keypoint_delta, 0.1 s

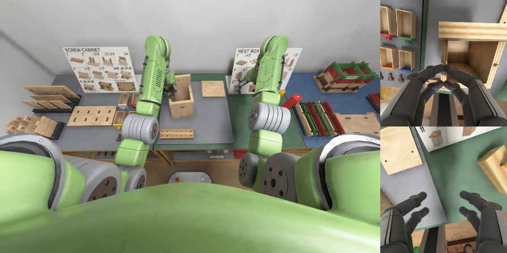R 326 574 489, -1 100 0, 97 1 -25, 64, tips 18 -40 146, 18 40 146, -18 40 146, -18 -39 146. L -118 560 463, 1 100 0, 99 -1 15, 0, tips 18 6 147, 18 -6 147, -18 -6 147, -18 7 147. Base. Head 0 65. Camera 787, 0 91 42, 100 0 0

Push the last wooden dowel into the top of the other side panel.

R500500500496500500505500498t500500500i500500500m500500500r500500500 L500511499500499500500499500t500486492i500521488m500522488r500478488 B500500500
